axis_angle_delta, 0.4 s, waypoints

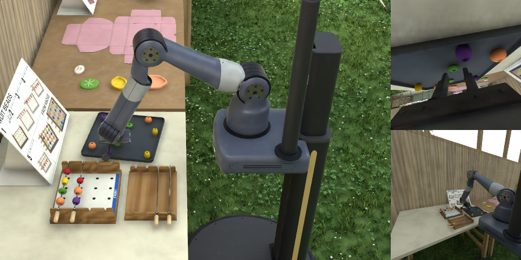R 528 -99 31, 1 -71 -71, 100 2 -1, 35. Base. Camera 316 1633 1376, -4 -80 -60, -100 3 2

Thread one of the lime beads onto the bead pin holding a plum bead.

position: -0.1 0.0 -1.0; rotation: 0.73 -0.48 0.48 0.1
base: 0.0 0.0 0.0
